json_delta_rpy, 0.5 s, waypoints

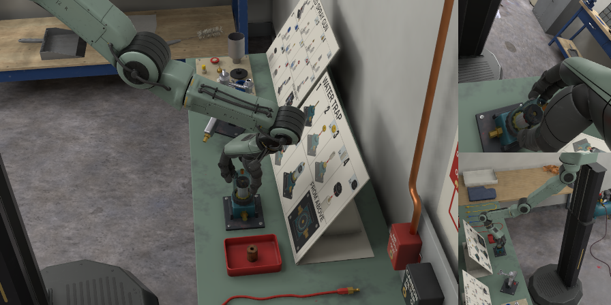R 537 -182 113, 0 0 -100, -55 83 0, 53, tips 20 20 149, 31 92 150, 9 92 150, -14 48 79. Camera 261 -1350 1226, 16 75 -65, 97 -23 -3

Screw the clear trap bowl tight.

{"arm": {"position": {"x": 0.4, "y": 0.1, "z": 0.1}, "rotation": {"roll": -0.1, "pitch": 0.1, "yaw": -0.6}, "grip": 0.36, "thumb": {"thumb_x": -0.9, "thumb_y": 5.9, "thumb_z": 0.0}, "index": {"index_x": 0.0, "index_y": -6.7, "index_z": 0.0}, "middle": {"middle_x": 0.0, "middle_y": -8.2, "middle_z": 0.0}, "ring": {"ring_x": 0.0, "ring_y": 0.5, "ring_z": -0.5}}}
